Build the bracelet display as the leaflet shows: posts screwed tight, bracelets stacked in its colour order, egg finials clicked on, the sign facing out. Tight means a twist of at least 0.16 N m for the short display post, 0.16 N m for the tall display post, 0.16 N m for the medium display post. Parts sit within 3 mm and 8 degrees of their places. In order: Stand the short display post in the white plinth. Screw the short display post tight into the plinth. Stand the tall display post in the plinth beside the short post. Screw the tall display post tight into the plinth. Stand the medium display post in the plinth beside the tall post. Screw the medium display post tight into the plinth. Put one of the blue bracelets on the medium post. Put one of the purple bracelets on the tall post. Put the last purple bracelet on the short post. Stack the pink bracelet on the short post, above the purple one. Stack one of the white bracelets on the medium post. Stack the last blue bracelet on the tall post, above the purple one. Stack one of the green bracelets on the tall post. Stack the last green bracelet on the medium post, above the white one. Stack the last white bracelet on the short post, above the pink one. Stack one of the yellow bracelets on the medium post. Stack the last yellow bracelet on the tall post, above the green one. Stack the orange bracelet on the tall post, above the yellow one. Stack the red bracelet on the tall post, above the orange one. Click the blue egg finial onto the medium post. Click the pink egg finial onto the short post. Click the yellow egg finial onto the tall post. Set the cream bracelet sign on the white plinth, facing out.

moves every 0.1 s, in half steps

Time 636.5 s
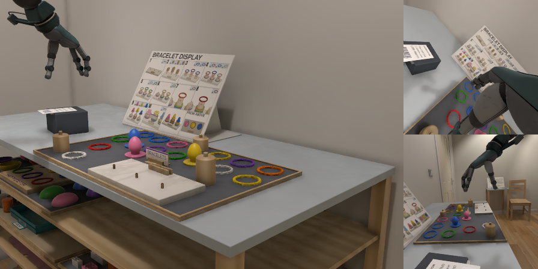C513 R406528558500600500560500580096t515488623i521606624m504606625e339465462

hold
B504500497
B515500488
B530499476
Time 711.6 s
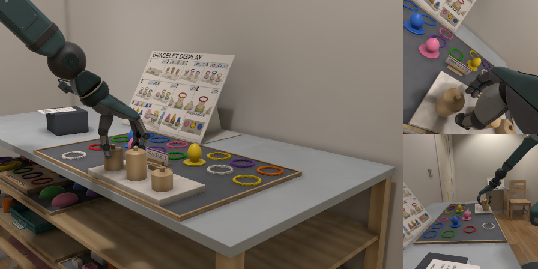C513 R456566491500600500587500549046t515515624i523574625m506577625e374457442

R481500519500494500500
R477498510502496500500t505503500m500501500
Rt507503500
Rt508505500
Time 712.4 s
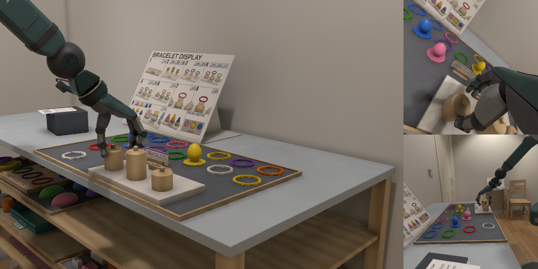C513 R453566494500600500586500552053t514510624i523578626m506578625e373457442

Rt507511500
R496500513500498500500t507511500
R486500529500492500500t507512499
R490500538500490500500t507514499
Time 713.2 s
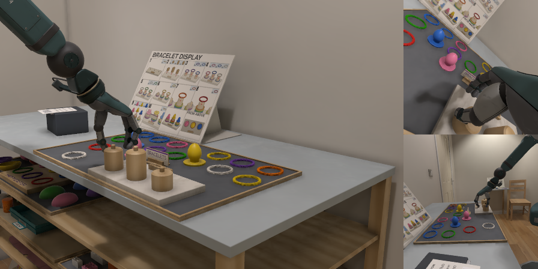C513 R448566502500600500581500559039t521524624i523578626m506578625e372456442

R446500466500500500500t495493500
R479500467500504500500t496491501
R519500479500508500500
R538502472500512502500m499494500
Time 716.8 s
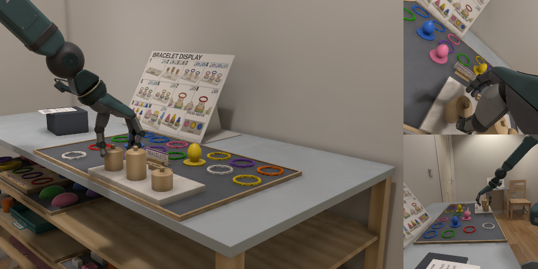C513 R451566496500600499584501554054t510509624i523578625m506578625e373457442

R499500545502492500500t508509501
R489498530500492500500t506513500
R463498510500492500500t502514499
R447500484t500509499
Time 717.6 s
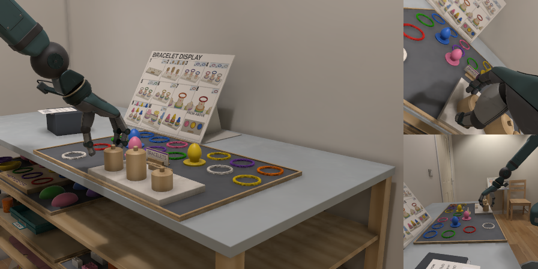C513 R446566496503600496579500562048t516516624i523578625m507581626e369456440

R527504494484476486500m499496499
R504498499485472484500m500499500
R498500500485472484500
R498502500485472484500
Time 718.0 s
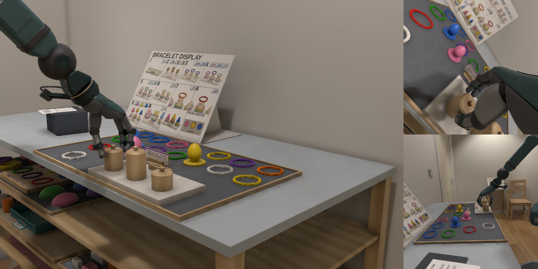C513 R449567495516598487565500576048t515515624i523578625m507578625e370456441

R496502501487472484500
R496500501490480487500
hold
hold
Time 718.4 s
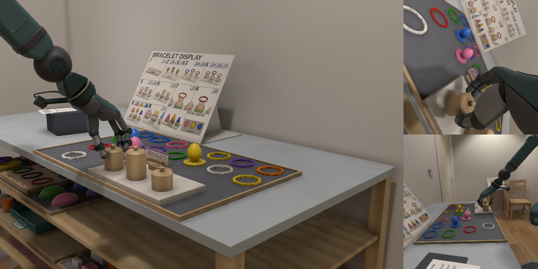C513 R449567495526595483553500585048t515515624i523578625m507578625e369456440

Rt500502500i500498500m500498500
Rt500505500i500495500m500495500
Rm500495500
Rt500499500i500495500m500495500
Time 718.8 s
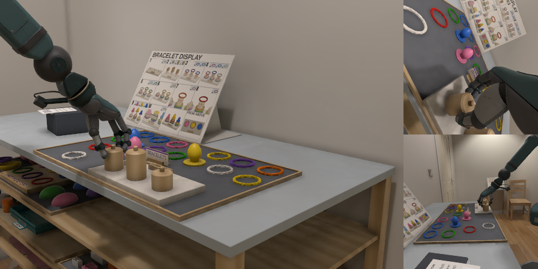C513 R449567495526595483554500584041t515517624i523573625m507573625e369456440

Ri500495500m500495500
Rt500499500m500495500
Rt500501500i500499500m500499500
Rt501512499i500495499m500496498
Rt502522496i499491498m499491497
Rt502527494i499487497m499488496
hold
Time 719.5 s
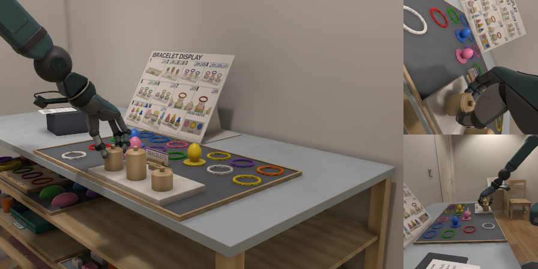C513 R449567495526595483554500584037t515519624i524570625m506570625e369456440

R500500500505508505500t502527493i498485496m500486495
R502500500510518511500i498486496
R504498499512524514500
R504498497513528516500t505527493
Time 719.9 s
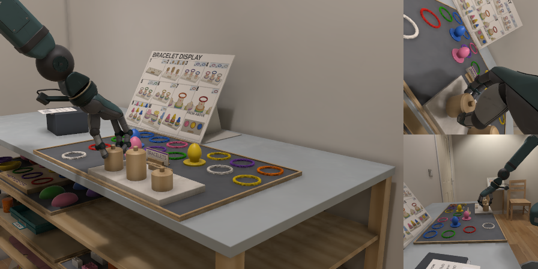C513 R449567495518597486563500578036t512518624i524569625m507570625e370456441

R504498497513528516500
R504498497514528514500
R503498495514528512500t508527493m499487496
R503500495516530512500
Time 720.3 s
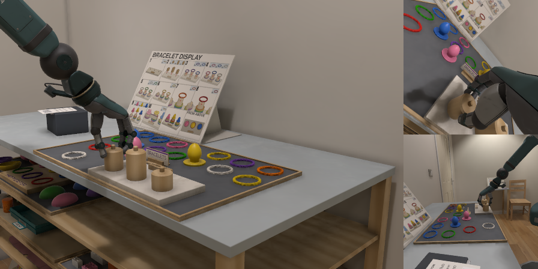C513 R449567495505600494577500564036t510518624i524568625m506570625e371456441

R503500495516530512500t510528493i498488497
R503500493516530512500
R503500493516530510500t512528493
R503500493518530509500
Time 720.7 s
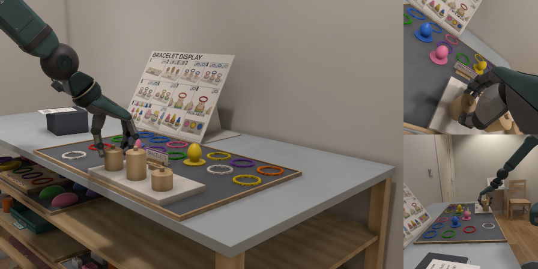C513 R449567495497600506589500546036t510519624i525568625m506570625e371456441

R501500494519530507500
R501500494519530507500t513528493
R501502492519530507500
R502502489519528505500
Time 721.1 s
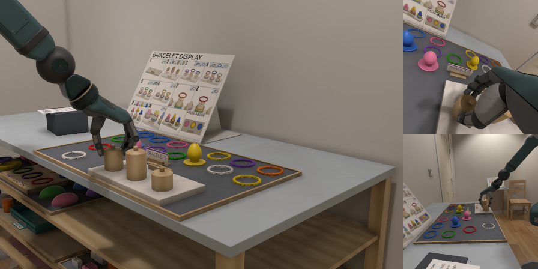C513 R449566495494598521596500526036t513519624i525568625m506571625e370456440

R502502489515520504500t510527493m499484495
hold
hold
Rt510524494m500485495
Rt505511498i498495499m500493498
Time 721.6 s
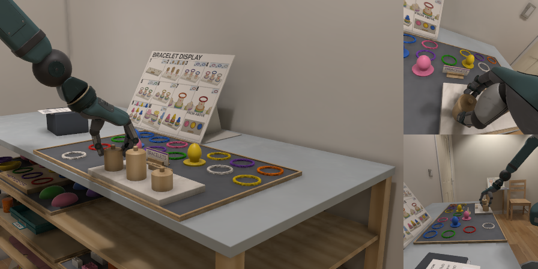C513 R449567495495596527598500518036t513519624i525568625m507572625e369456440

R501500496t500499500i500501500m500501500
Rt500497500i500503500m499503500
Rt500496500i500504500m500504500
Rt501494500i500509500m500506500
R502500498t501498500i499508500m500504500
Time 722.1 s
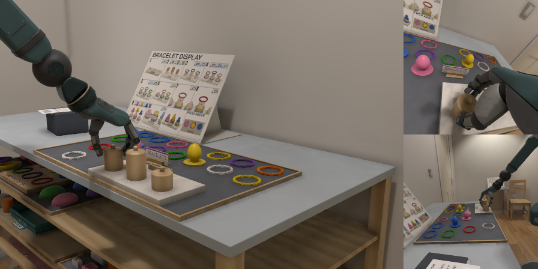C513 R449567495495596527598500518046t513515624i525574626m506576626e369456440

Ri499505500
Rt501502500i499501500
R500500500496494499500
R500498502487484496500
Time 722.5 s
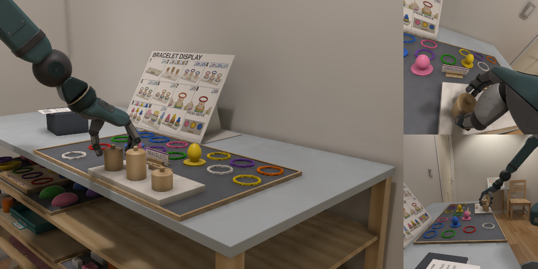C513 R449567494495596526598500519049t515515624i524579626m506578626e369456440

R501498504483478495500
R501500504481476495500
R499500504483474495500
R499500504483474495500
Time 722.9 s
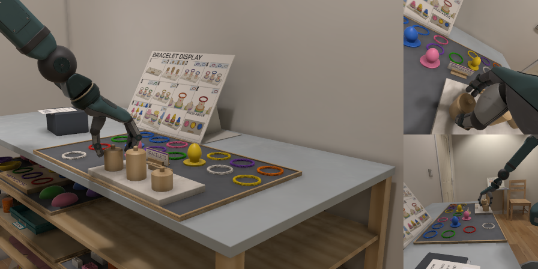C513 R450567495496599512593500537048t515515624i524579626m506578626e370456440

R498500502485476494500
R498500502485476492500
R499498504484474490500
R497500505486474490500
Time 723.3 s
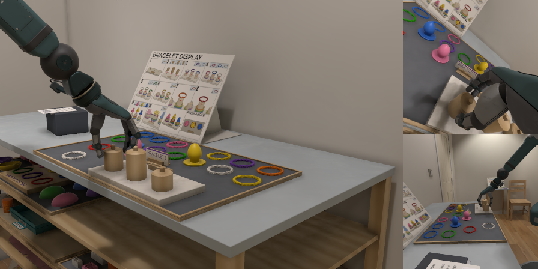C513 R450567495500600500584500554048t515515624i524579626m506578626e371456441

R497500505486474490500
R496500503486476490500
R498500502491482493500
hold
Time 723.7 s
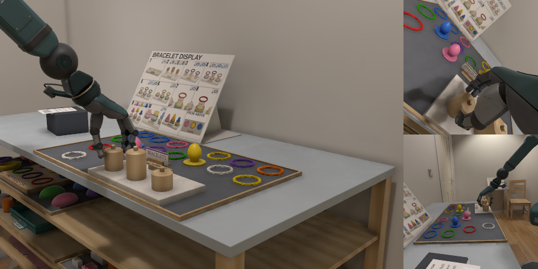C513 R449567495508599491574500567048t515515624i524579626m506578626e371456441

hold
Rt500502500i500497500m500497500
Rt500505500i500495500m500494500
Ri500495500
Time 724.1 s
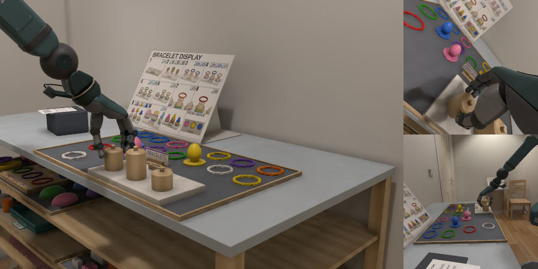C513 R449567495508599491574500568043t515517624i524575626m506574626e371456441

Rt501500500i500494500m500494500
Rt500499500i500494500m500494500
Ri500494500m500499500
Rt500502500i500499500m500498499
Rt501514498i499495498m500494497
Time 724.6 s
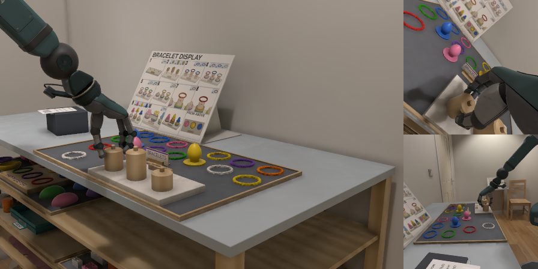C513 R449567495508599491574500568038t515517624i524570626m506571625e371456441

Rt502521496i499492497m500490496
Ri499491498m500491497
Ri499490498m500490497
R500498500505508503500
R500498498509518507500
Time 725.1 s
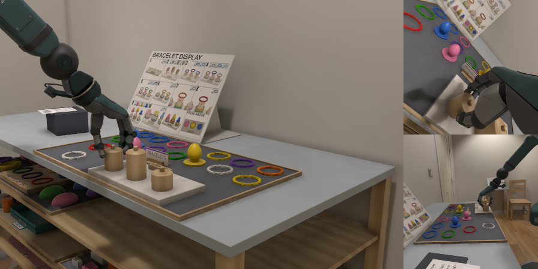C513 R449567495506600493576500564036t514518624i524569625m506570625e371456441

R502498498514524510500t502519496
R501498496514526510500t504522495i498489497m500488496
R503498495514526510500t506525494i498488497m499487496
R503498495515526508500t508526494m499486496
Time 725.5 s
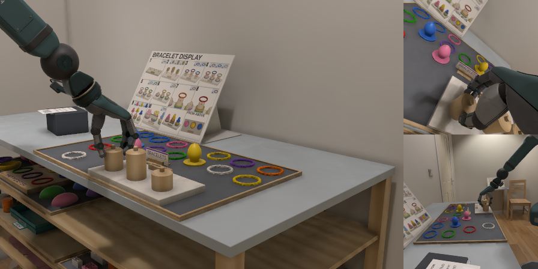C513 R449567495498600503587500549035t509519624i525568625m506571625e371456441

R503498493515526508500t510526494
R503500491515526508500t512526494
R503500491517528507500t514526494m499485495
R503500491517528507500
